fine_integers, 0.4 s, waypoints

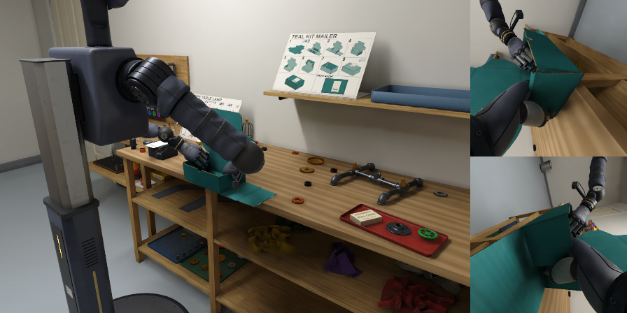R 524 -103 800, 56 24 -79, -24 96 13, 0, tips 22 46 121, 20 61 126, 5 54 123, -13 76 122, -27 77 109. L 527 117 816, 64 -1 -77, 1 100 0, 7, tips 14 -42 123, 20 -64 125, 4 -64 125, -12 -64 122, -27 -67 109. Base. Camera -461 -1004 1381, 70 64 -33, 67 -74 -1
52384,-10340,80009,-2549,24898,2588,0,2187,4620,12056,1975,6075,12556,519,5409,12309,-1277,7555,12169,-2746,7744,10896,52684,11665,81624,144,24472,-75,663,1401,-4231,12338,2030,-6388,12455,428,-6400,12481,-1229,-6413,12156,-2692,-6708,10912,0,0,0

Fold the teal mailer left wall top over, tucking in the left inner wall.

52543,-10438,80479,-2536,24723,2645,1133,1975,3230,12245,1976,7015,12507,518,6457,12361,-1279,8529,12168,-2745,8730,10900,52632,11619,81442,483,24428,-184,2131,1410,-2877,12365,2035,-7469,12470,425,-7394,12490,-1232,-7402,12159,-2682,-7684,10912,-5,0,-1
